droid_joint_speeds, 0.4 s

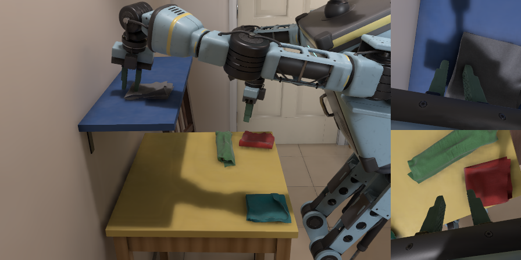R joints 106 33 -93 134 -109 91 -66, 353 -99 142, 15 1 -99, -23 -97 -4, 37. L joints 126 10 -80 36 90 -89 -62, 710 142 353, 23 -16 -96, -97 -4 -23, 25. Torso joints 426. Base. Camera 435 1187 715, 8 -90 -44, -100 -6 -5

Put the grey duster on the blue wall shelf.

[0.00, 0.00, 0.00, 0.00, 0.00, 0.00, 0.00, 0.67, 0.07, 0.00, 0.03, -0.03, 0.00, -0.10, 0.10, 0.75, 0.000, 0.000, 0.000, 0.000]
